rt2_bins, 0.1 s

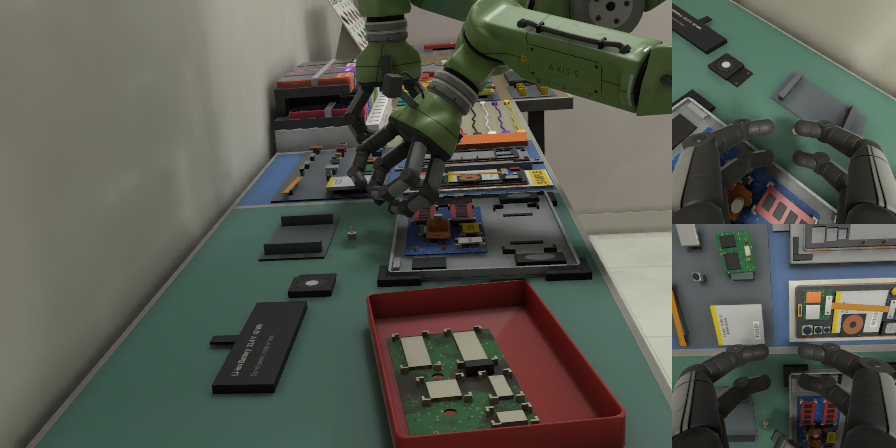R 481 -153 75, 0 0 -100, -100 1 0, 28, tips 19 -22 131, 18 22 131, -18 22 131, -18 -22 130. L 500 56 50, 63 29 -73, 54 -83 13, 19, tips 18 17 131, 18 -17 131, -18 -18 131, -18 18 131. Base. Camera 419 1044 324, 12 -95 -29, -99 -10 -8

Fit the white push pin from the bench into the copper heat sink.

0 128 128 128 128 128 128 200 128 128 128 128 128 128 128 128 128 128 128 128 133 127 128 132 123 115 217 128 128 128 128 128 128 128 128 128 128 128 128 128 128 128
